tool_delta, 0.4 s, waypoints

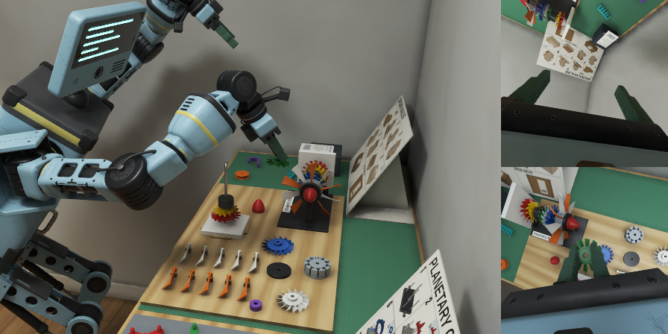R 79 454 1149, 51 84 17, 31 0 -95, 21. L -51 236 1483, 70 71 8, -11 0 99, 110. Base. Camera 1503, 1 39 92, 100 -2 0

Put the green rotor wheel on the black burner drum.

R453444450504500494479 L500500500 B500500500
